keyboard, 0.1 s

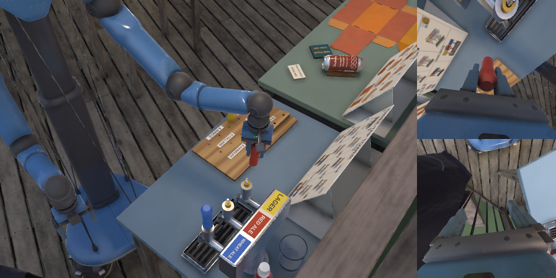R -468 1191 663, 0 100 0, 84 0 54, 94. L 119 1070 861, -1 100 1, -98 -1 20, 34. Base. Camera 1341, -3 76 65, 100 4 0

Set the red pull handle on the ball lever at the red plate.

L> r15 s16 q4 x10
